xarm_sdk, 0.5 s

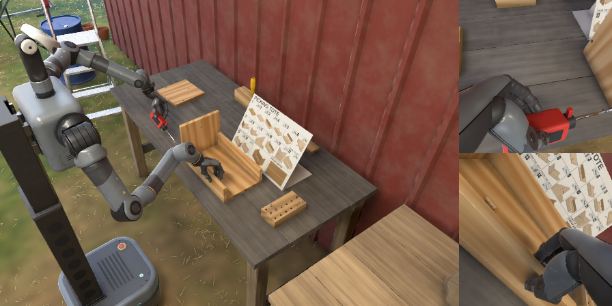R 544 -271 856, -1 -25 -97, 100 -3 0, 11, tips 17 33 123, 25 60 125, 6 61 124, -14 60 121. L 569 229 916, -39 -49 -78, -88 -6 48, 33, tips 17 -22 123, 26 -70 125, 6 -73 124, -15 -71 121. Base. Camera -126 -1271 2048, 46 60 -66, 78 -62 -1
right.set_servo_cartesian([544.1, -270.7, 855.8, -179.8, 14.7, 88.1])
right.set_gripper_position(97)
right.move_thumb(16.8, 32.9, 123.1)
right.move_index(24.7, 60.3, 124.7)
right.move_middle(5.6, 60.6, 124.4)
right.move_ring(-13.8, 60.5, 121.0)
left.set_servo_cartesian([568.7, 228.5, 916.0, 148.3, -23.9, -71.9])
left.set_gripper_position(290)
left.move_thumb(17.3, -22.2, 123.2)
left.move_index(25.6, -70.0, 124.7)
left.move_middle(5.6, -72.9, 124.5)
left.move_ring(-14.8, -71.4, 121.1)
base.move(0.0, 0.0, 0.0)

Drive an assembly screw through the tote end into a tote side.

right.set_servo_cartesian([544.1, -270.8, 856.2, -179.8, 14.8, 88.0])
right.set_gripper_position(0)
right.move_thumb(26.1, 81.0, 92.0)
right.move_index(21.8, 29.2, 107.9)
right.move_middle(5.6, 42.9, 115.5)
right.move_ring(-12.9, 51.6, 117.5)
left.set_servo_cartesian([568.8, 232.9, 863.8, 147.3, -36.8, -74.2])
left.set_gripper_position(150)
left.move_thumb(23.0, -73.0, 97.3)
left.move_index(23.5, -42.6, 113.5)
left.move_middle(5.6, -51.9, 115.5)
left.move_ring(-16.8, -64.0, 119.3)
